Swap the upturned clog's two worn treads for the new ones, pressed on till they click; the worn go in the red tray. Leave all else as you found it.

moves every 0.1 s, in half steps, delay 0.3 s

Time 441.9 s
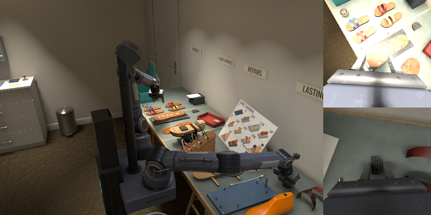C524 R659734498537589525556500417034e566665455 L492693698514586548596500473065e447606612

R500476500
R498488500
hold
hold
R500502500
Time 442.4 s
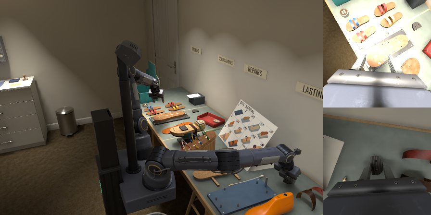C524 R659727498537589525556500417034e565661456 L492693698514586548596500473065e447606612

hold
hold
hold
R488480492500508500500
R476458483500516500500
R463440473500526500500
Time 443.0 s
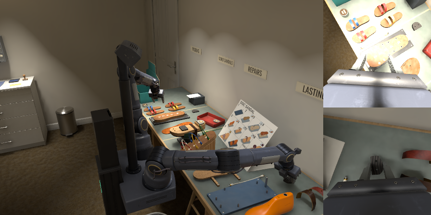C524 R659727498537589525556500417034e565661456 L492693698514586548596500473065e447606612

R451438465500534500500
R443442459500538500500
R441454457500536500500
R441464455500536500500
R441470455500538502500
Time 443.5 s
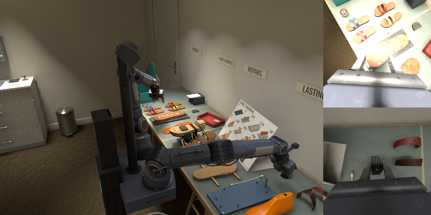C524 R648712491543589515534500406034e553644451 L492693698514586548596500473065e447606612

R441474455502538502500
R441478455500538500500
R443482455500536500500 L498500498
R443484457500538500500
R443486455500538502500
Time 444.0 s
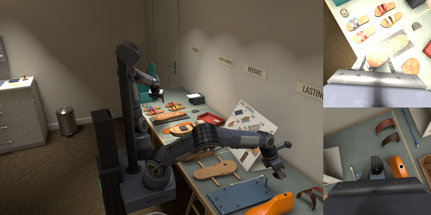C524 R633704479546589500499500400034e537627451 L492693698514586548596500473065e447606612

R443486457500536502500
R443488455500538500500
R443488455500538500500
R443490457500536502500
R439490453500538502500
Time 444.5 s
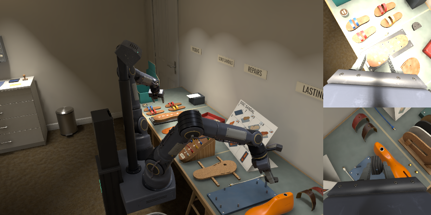C524 R617700466543589484464501407034e524616456 L492693698514586548596500473065e447605612

R441490453500538500500
R441490453500538500500
R437490451500538502500
R435488449500538502500
R433486448498536500500
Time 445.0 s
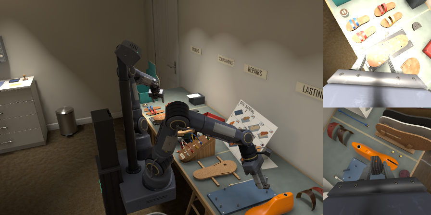C524 R603697455536589472437501422034e514611460 L492693698514586548596500473065e447605612

R429486446500538500500
R425484444500538500500
R427484444500534502500
R439486453500526502500
R453490465500520500500
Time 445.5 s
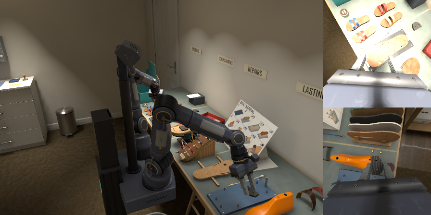C524 R585693441524589462414501449034e503606466 L492693698514586548596500473065e447605612

R474494481
hold
hold
R500502500
hold
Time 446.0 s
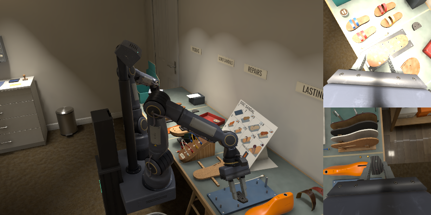C524 R573689432516589458406501466034e495604473 L492693698514586548596500473065e447605612

hold
hold
R500504500
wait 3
B500502500
B499507500
B498514500
L498504502 B497522500
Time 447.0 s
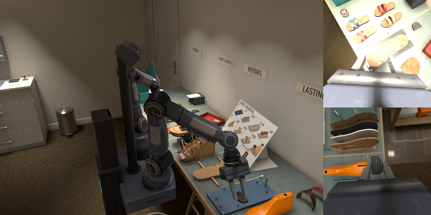C524 R573690432516589458406501465034e495604472 L492693698514586548596500473065e447605612

B496529499
B495535499
B495542500
B494548500
B493554499
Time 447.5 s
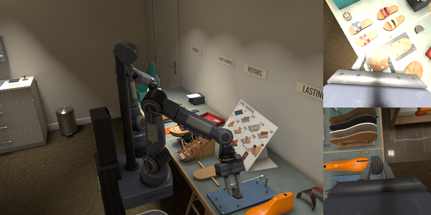C524 R568690442516589458406500466034e489604484 L487693708514586548596500472065e441605624

B492559499
B491563500
B491566500
B491568499
B491571499
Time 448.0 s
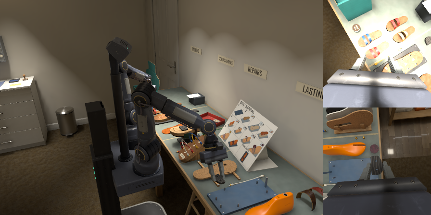C524 R556690463516589458406500466034e478604504 L476693730514586548596500472065e430605644

B491570499
B490573499
B490572499
B491569500
B491568500
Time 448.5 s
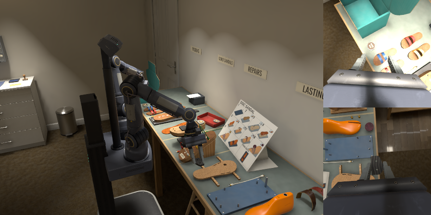C524 R539690496516589458406500466034e461604537 L459693763514586548596500472065e413605677

B492565499
B492561499
B492558499
B493552500
B494546500
